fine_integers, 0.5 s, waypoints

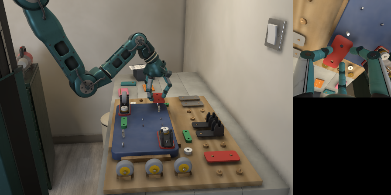R 444 212 902, -1 0 -100, -99 -14 1, 50, tips 0 -36 153, 27 16 152, -27 16 152. Base. Camera 497 -789 1323, -8 91 -40, 100 8 -1
44444,21234,90152,23692,-20556,-60,4969,0,-3621,15263,2727,1575,15193,-2748,1587,15230,0,0,0

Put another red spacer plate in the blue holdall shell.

44712,18051,89743,23690,-20567,-66,3496,0,-2982,15121,2402,1375,15089,-2349,1403,15112,-3,0,6
